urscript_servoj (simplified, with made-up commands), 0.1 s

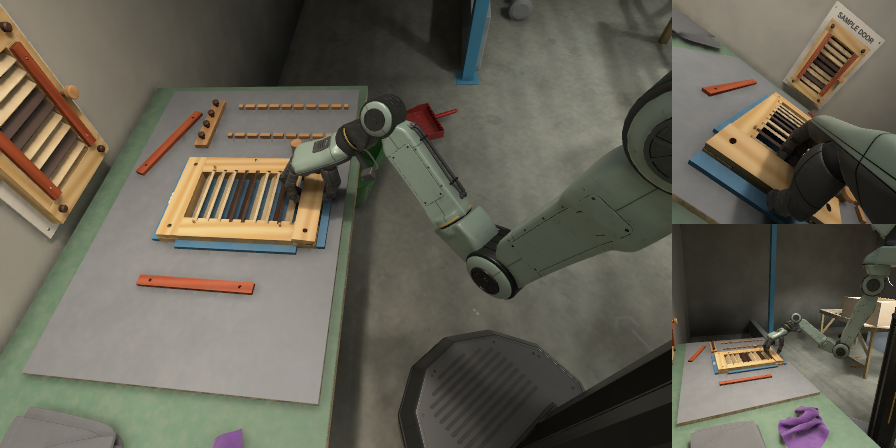R joints -1 11 113 31 -87 -34, 593 141 50, 11 14 -98, 70 70 17, 44, tips 19 24 149, 31 87 150, 8 87 149, -13 51 67. Torso joints 576. Base. Camera 60 408 746, 50 -30 -81, -62 -78 -10
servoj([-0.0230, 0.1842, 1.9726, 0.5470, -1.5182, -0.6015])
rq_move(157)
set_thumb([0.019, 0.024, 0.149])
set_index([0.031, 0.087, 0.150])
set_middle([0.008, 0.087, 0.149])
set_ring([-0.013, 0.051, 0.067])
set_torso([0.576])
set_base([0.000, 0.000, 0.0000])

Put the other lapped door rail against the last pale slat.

rq_move(186)
